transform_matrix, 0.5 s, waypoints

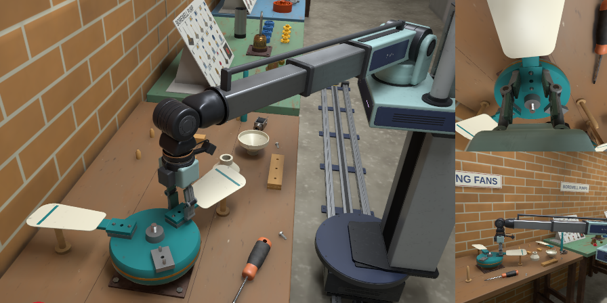R 636 735 982, 0 0 -100, -86 51 0, 37. Base. Camera 437 1435 1601, 11 -83 -54, -99 -15 2
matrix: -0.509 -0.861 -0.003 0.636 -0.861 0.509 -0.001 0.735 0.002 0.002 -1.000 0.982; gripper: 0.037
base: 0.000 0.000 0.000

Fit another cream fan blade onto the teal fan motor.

matrix: -0.509 -0.861 -0.004 0.636 -0.861 0.509 -0.002 0.735 0.003 0.002 -1.000 0.982; gripper: 0.054
